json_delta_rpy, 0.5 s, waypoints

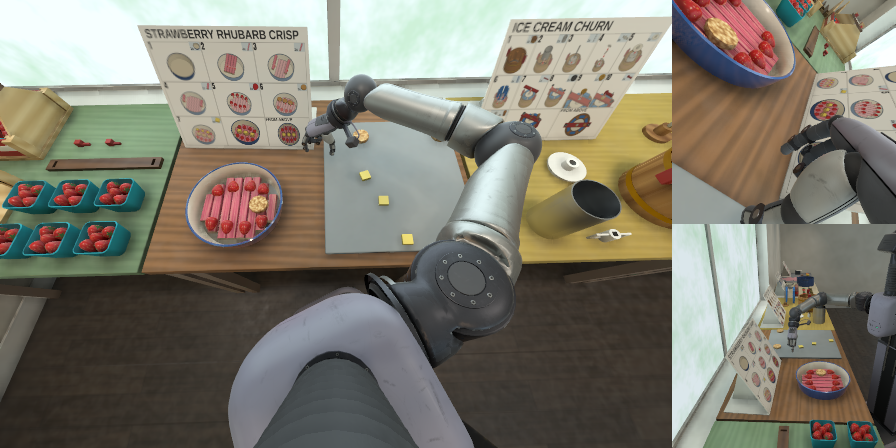R 518 -176 80, 1 1 -100, 57 82 1, 39, tips 12 4 105, 13 75 105, 6 36 62, -8 34 55. Base. Head -26 67. Camera 103 -28 582, 35 -17 -92, -44 -90 0

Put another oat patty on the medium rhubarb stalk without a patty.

{"arm": {"position": {"x": 43.7, "y": -161.6, "z": -24.8}, "rotation": {"roll": -0.6, "pitch": 0.2, "yaw": -9.2}, "thumb": {"thumb_x": 0.0, "thumb_y": 0.1, "thumb_z": 0.0}, "index": {"index_x": 0.1, "index_y": 0.3, "index_z": 0.0}, "middle": {"middle_x": 0.0, "middle_y": 0.8, "middle_z": -0.8}, "ring": {"ring_x": 0.0, "ring_y": 0.0, "ring_z": 0.1}}, "base": {"forward": -0.1, "left": -0.1, "turn_left": 0.0}, "head": {"pan": 0.0, "tilt": -0.1}}
